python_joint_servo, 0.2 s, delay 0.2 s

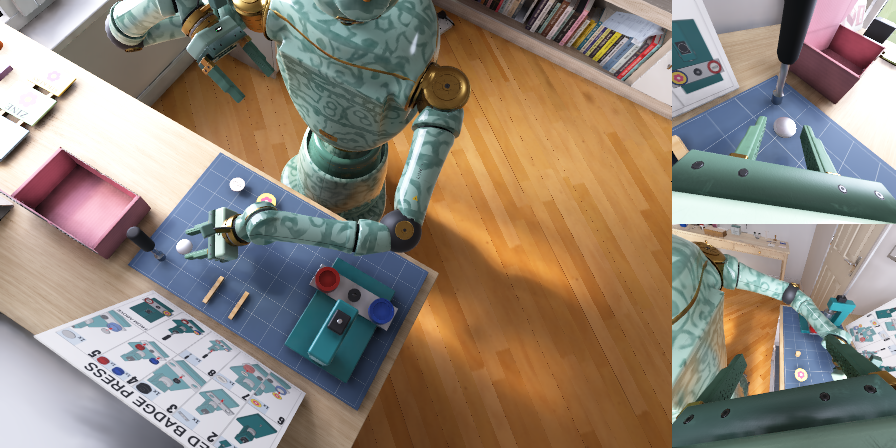R joints 82 51 -20 141 -89 85 -39, 335 -95 1140, 11 87 -48, 93 8 36, 110. L joints 87 17 -81 86 -134 43 9, 635 -96 886, 47 -69 -55, -82 -57 2, 48. Torso joints 210. Base. Camera 760 278 1815, -34 -11 -93, -49 87 8
right.servo_j([1.428, 0.897, -0.350, 2.459, -1.561, 1.485, -0.687])
right.gripper.move(0.110)
left.servo_j([1.512, 0.292, -1.420, 1.499, -2.344, 0.753, 0.162])
left.gripper.move(0.048)
torso.move(0.210)
base.move(0.000, 0.000, 0.000)

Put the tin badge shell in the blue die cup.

left.servo_j([1.511, 0.289, -1.420, 1.490, -2.338, 0.747, 0.155])
